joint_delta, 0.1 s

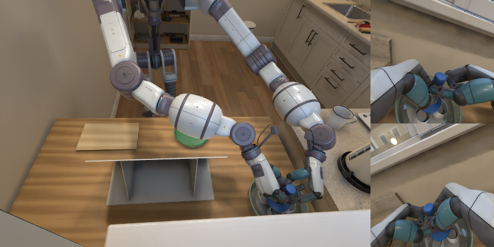R joints 77 0 -77 55 11 -42 126, 939 265 146, 38 69 -61, 87 -48 -1, 0, tips 22 44 152, 24 70 154, 9 56 79. L joints 66 31 -39 47 95 -48 0, 941 273 115, 2 -73 -68, -100 -2 -1, 1, tips 22 -42 152, 25 -70 154, 9 -56 78. Torso joints 539. Base. Camera 1060 -165 761, -61 23 -76, 28 96 6

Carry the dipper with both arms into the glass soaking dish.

R491494496482485515510500t503516495i502485494m500500501 L496489504478505506478499t502487496i502516494m500500500
